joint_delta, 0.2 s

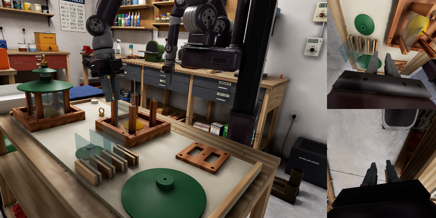R joints 2 30 49 96 3 5 -18, 362 -200 912, 0 0 -100, -22 98 0, 28. L joints 54 27 42 86 -27 36 136, 221 505 988, -29 5 -96, -24 -97 2, 22. Torso joints 843. Base. Camera -225 1024 1175, 42 -85 -31, -88 -46 7

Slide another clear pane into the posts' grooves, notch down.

R500500500500499500502500 L568553464444503525421500 B500500500
